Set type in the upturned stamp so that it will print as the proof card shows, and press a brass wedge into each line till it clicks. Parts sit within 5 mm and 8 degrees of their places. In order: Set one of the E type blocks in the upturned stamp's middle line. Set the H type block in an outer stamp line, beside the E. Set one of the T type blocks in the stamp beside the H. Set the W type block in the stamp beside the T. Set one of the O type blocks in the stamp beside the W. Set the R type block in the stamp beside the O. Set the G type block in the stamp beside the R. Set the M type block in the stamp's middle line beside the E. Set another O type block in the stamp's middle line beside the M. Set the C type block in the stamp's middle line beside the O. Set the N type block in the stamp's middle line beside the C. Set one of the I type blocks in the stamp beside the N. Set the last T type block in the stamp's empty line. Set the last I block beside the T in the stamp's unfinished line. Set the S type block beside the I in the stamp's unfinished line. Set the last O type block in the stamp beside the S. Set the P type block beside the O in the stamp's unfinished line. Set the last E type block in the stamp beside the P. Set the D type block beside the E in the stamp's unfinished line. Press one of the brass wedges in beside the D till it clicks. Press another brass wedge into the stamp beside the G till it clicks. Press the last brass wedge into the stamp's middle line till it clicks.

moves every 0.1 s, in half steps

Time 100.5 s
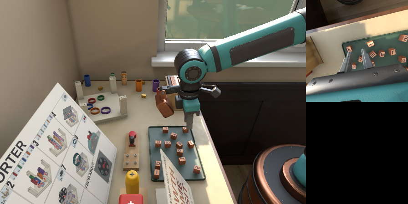C534 R535626399511599505513503401027

R504542412492444495500
R504540444494464497500
R505528472
hold
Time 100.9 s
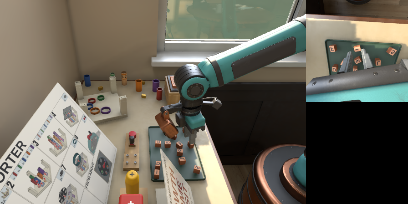C534 R535632390512599505533501406027

hold
R500500500
hold
hold
hold
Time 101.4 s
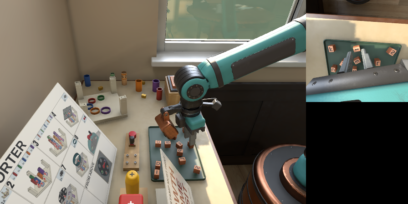C534 R535632390512599504533500406027

R504504501500498500500
R504512501
R504520501
R504522501500498500500
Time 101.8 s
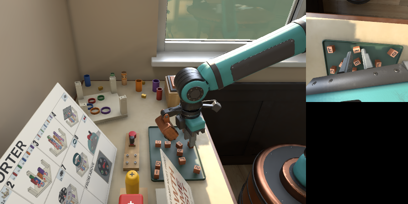C534 R535634390512599504534500406027

R504518501
R504514501
hold
R502504501500500500473
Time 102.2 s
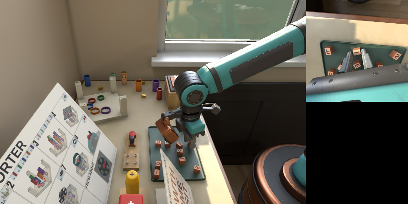C534 R536637390512599504534500406025

hold
R502500501
hold
R502494501
R500474500
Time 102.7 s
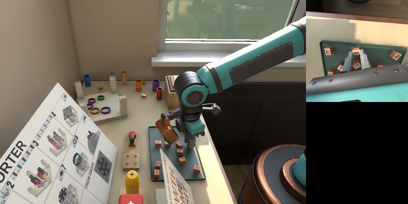C534 R536637390512599504534500406019

R498450506500504500500
R497434542501526503500
R498430587501552504500
R499434626500576506500
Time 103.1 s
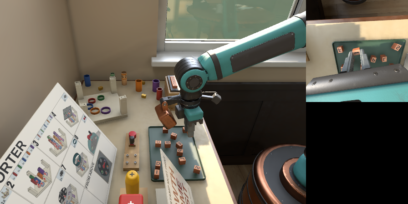C534 R535627398511599502518500402019

R500436646501586506500
R500440653501590506500
R501440654502592504500
R501440655503594504500
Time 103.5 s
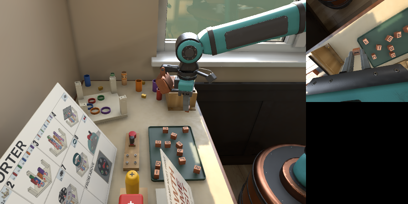C534 R535619419508600498473500404019

R502440655501594502500
R502444656501594502500
R503452659498594501500
R502468662499596498500
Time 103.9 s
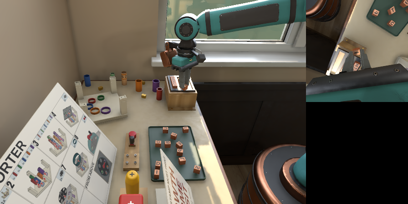C534 R535610445505600493427499431019

R501482661497596497500
R502496652496592495500
R502504634496582495500
R502518601497562497500
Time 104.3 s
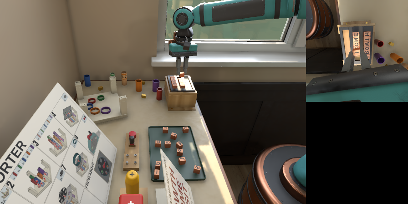C534 R535608470502599489403499477019

R501526566499542498500
R501524533
hold
R502502502
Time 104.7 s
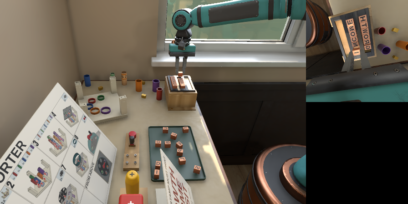C534 R535612479501599488400500495019

hold
hold
R502504498502500500500
R500510498
R500516498
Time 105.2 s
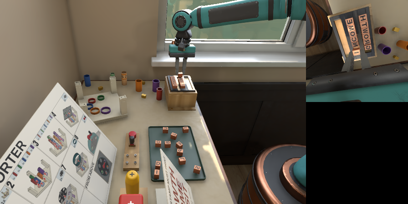C534 R535613479501599488400500495019

R500520498
R502518498
R502514498
R504508498
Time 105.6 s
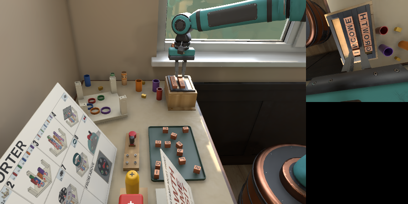C534 R535617479501599488400500495019

R504504498
R504504496
R502502494
R502502494
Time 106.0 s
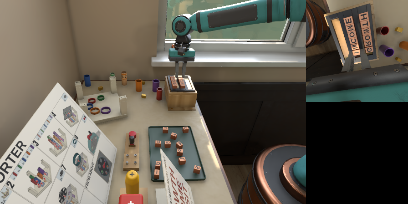C534 R535618479501599488400500495019

R502500496500500500510
R502498498500500500505
R500494500
R500474502
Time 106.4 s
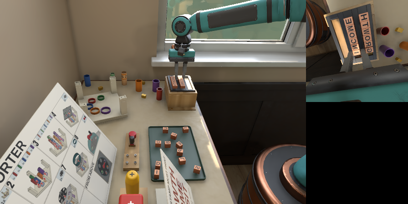C534 R535618479501599488400500495024

R500454494502496502500
R494440454504480504500
R487442401504462504500
R479470358506448504500
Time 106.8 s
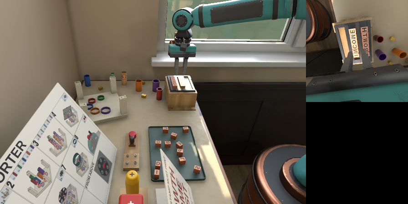C534 R533609470501600490402499483024

R476502337505440505500
R477528333507438506500
R478536334506438506500
R477542337504438506500
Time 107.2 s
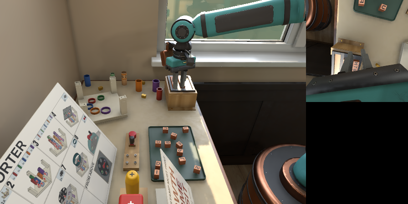C534 R529613443501600495414498450024

R478550339504440505500
R477556340505440503500
R478560342506442502500
R480558354504446501500
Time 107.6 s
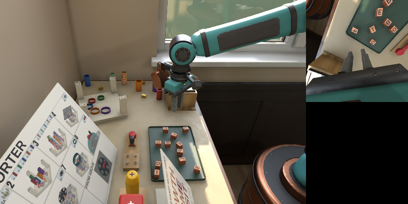C534 R525622417500600499435499424024

R483556372504452502500
R489552405501464502500
R492548435501476502500
R497532467
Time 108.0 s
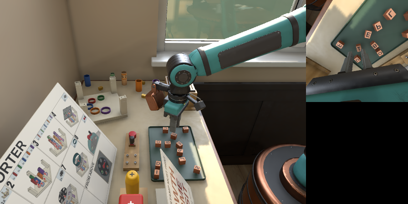C534 R523631402500600501452501412024

R499516487498494501500
hold
hold
hold
R502506499
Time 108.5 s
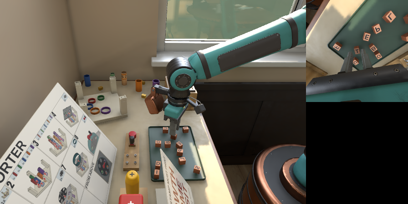C534 R523632401500600500454500411024

R502516499
R502522499
R500522500
R501518502
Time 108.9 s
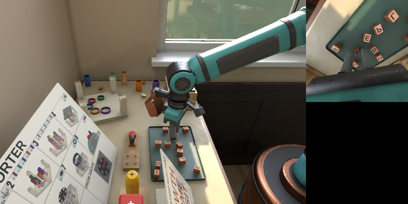C534 R523636400500600500454500411024

R503514501
R503508501
R502504499500500500476
hold
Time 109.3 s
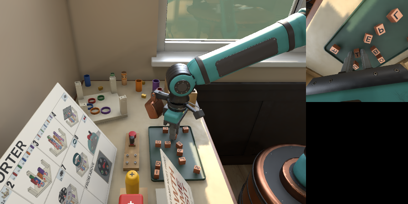C534 R523638401500600500454500411014

hold
hold
R500494500
R503476501
R503452505500506500500
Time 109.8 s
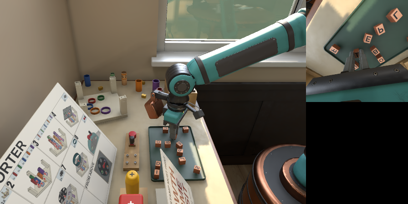C534 R523637401500600500454500411014

R510438524500532500500
R518436547500562500500
R529444569500590500500
R534452581500604500500
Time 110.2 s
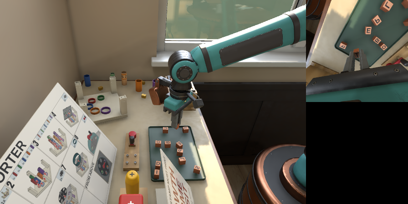C534 R525628407500600499431499428014

R535456586501612499500
R534458587501614498500
R534458589503616499500
R534458587503616499500
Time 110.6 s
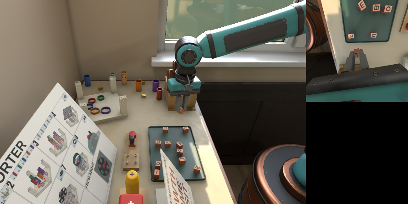C534 R530622419500600499403500476014

R537456587502616498500
R535458588500616500500
R536460587500616500500
R535462587500616500500
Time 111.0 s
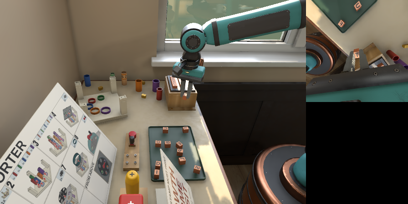C534 R536614435499600499413500549014

R535468588502616499500
R533474586502614499500
R531484579501604499500
R530492569501592498500
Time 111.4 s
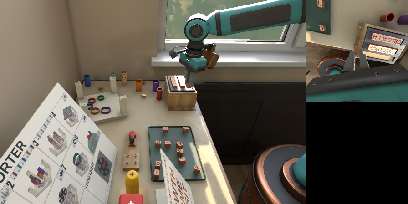C534 R541610450500600500460500592014

R523506552501572498500
R516518538500552500500
R511518520500530500500
hold
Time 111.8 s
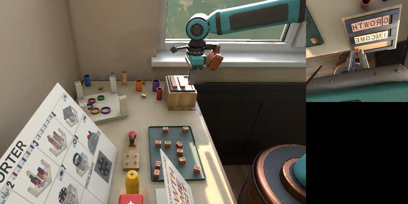C534 R544612457500600500494500600014

R504500502
hold
hold
R500504496
R500510494
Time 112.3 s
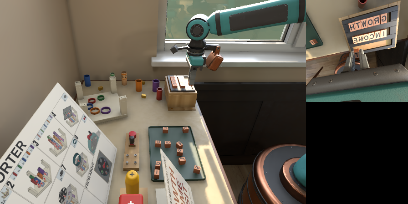C534 R544613458500600500496500600014

R500516494
R500520498
R502518498
R502514500
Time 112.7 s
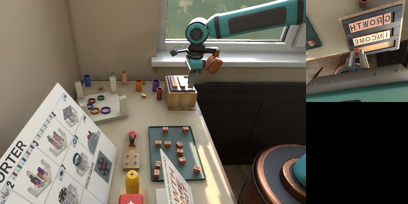C534 R544616457500600500496500600014

R504508498
R504504498
R504506496
R502504496
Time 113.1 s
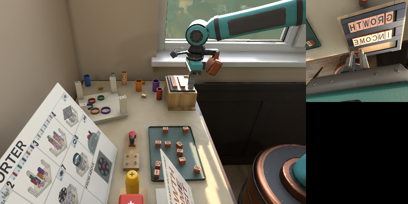C534 R544618457500600500496500600014

R502502496
R500500498500500500510
R500498498500500500504
hold
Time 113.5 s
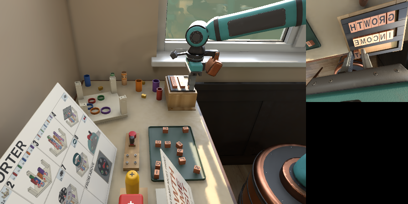C534 R544618457500600500496500600020

R502498498
R502494498
R502474498
R498454492500498500500
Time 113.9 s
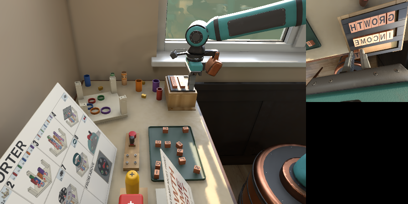C534 R544618457500600500496500600018

R486444459496482502500
R470454419488464503500
R454484383484448505500
R447514360479440505504
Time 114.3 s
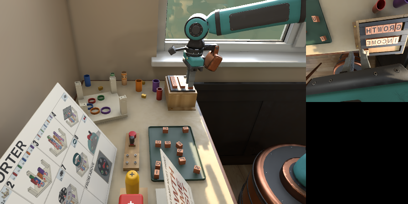C534 R540610447499600495480505598018

R442532353478436508500
R442534349478436510500
R442532350477436514500
R443530349478436516500
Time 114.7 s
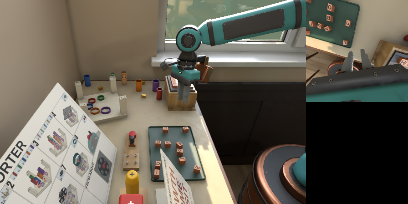C534 R530616423499599483446514583022

R441532351476436518500
R441530349477436520500
R442530350478436523500
R439530349478438524500
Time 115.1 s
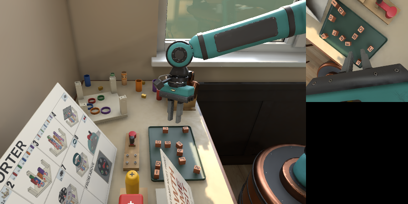C534 R520621398497596471419515557022

R442530350478438525500
R441530354478440526500
R449530365481446526500
R456530382483456525500
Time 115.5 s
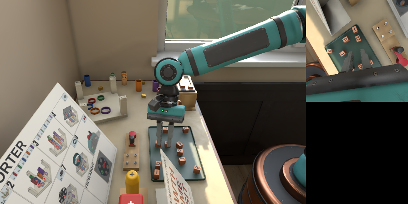C534 R512626377497592460404509528022

R469532411488470517500
R481534440492482512500
R489524467
R496512486
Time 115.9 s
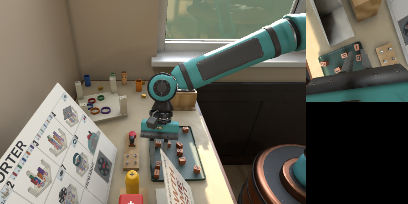C534 R506632362496589454401501510022

hold
hold
hold
R502506498
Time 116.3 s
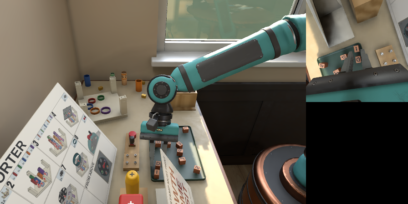C534 R506632361496588453400500510022

R503512494
R503518490
R501518488
R501516490
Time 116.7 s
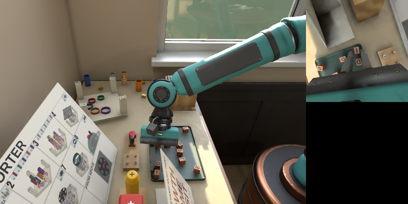C534 R506635360496588453400500510022

R499512492
hold
R502502498500500500478
hold
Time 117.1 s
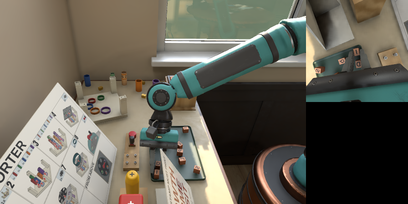C534 R506637359496588453400500510014

hold
hold
R502494502
R503474514
R505450526
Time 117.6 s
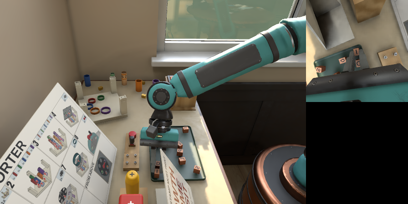C534 R506635360496588453401501510014

R510426541502506500500
R517418553504516500500
R531428583508530497500
R545444613509544495500
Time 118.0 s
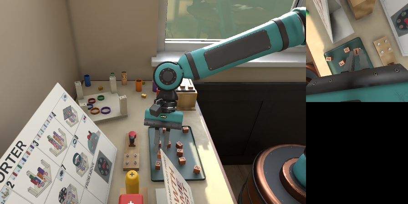C534 R509623370492590456402501520014

R555458639511554494500
R559464650513560493500
R562464654511562496500
R563466656510562498500
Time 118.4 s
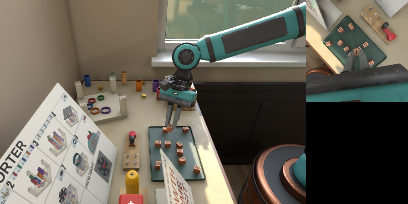C534 R519617394481592466414502552014

R562464655509564500500
R562464655507564500500
R561464653506564501500
R562464654504564504500
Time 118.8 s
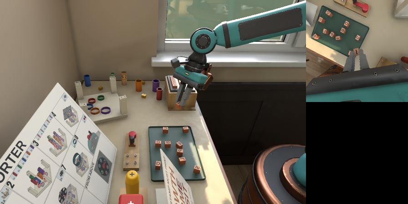C534 R529612420471593477438500579014

R562464654502564507500
R563464656500564507500
R562466655498562511500
R559472652497560512500
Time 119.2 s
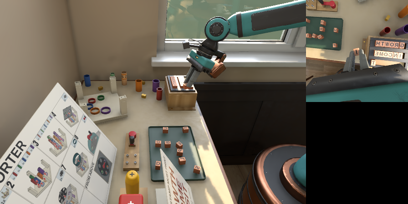C534 R538606445460591488469499595014

R555490635496554511500
R543510614497546510500
R528530577499532506500
R512540544499518504500
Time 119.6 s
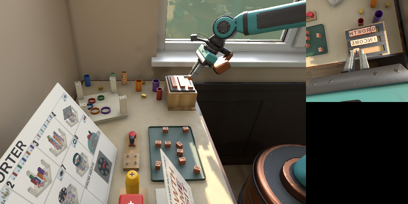C534 R545607462454589496492500600014

R503532518
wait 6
R502498498
hold
hold
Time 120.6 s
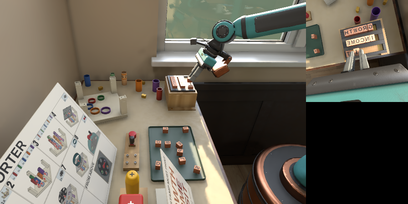C534 R545612464453588498495500600014

R502504496500502502500
R502512496
R500518496
R500522498
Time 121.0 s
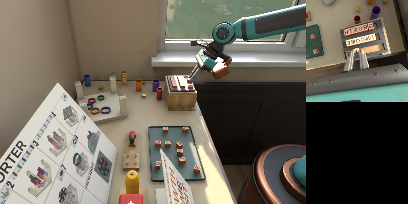C534 R545613464453588498496500600014

R502518498
R504514498
R504508498
R504504498
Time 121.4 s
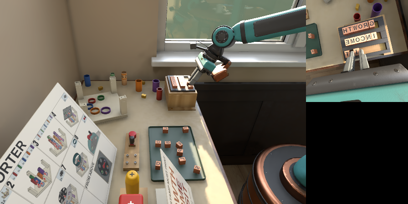C534 R545616464453588498496500600014

R502504500
R502504500
hold
R502502498500500500510
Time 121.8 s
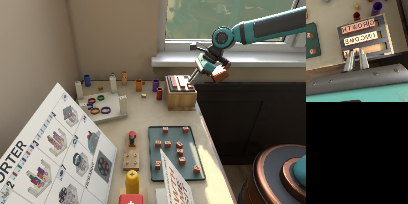C534 R545618464453588498496500600014

R502500498500500500504
hold
hold
R502494498
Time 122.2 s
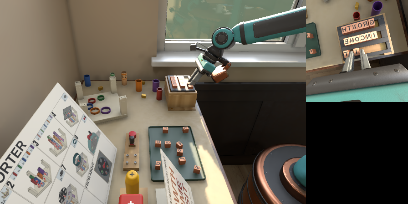C534 R545618464453588498496500600018

R512478498
R520458493500498498500
R520446457506488494500
R510448414513474489500
